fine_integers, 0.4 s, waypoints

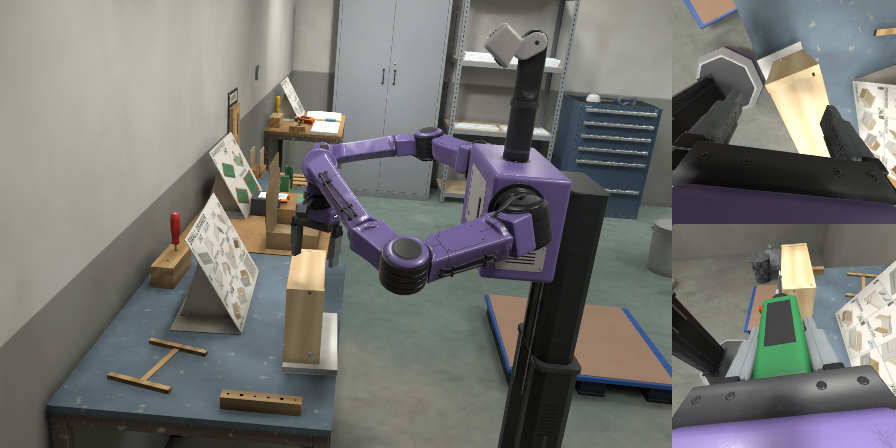R 514 -328 305, -7 91 -40, 99 12 10, 46. L 507 122 302, 0 1 -100, 87 -50 0, 94. Base. Camera 436 1530 878, 2 -94 -33, -100 -4 7
51366,-32814,30483,-13671,-16411,-10070,4616,50746,12221,30210,-27141,-15693,-73,9400,0,0,0

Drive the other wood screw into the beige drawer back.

50061,-37301,21782,-13820,-13960,-10845,3608,52140,5487,29490,-23975,-20348,-68,9400,1,0,-1
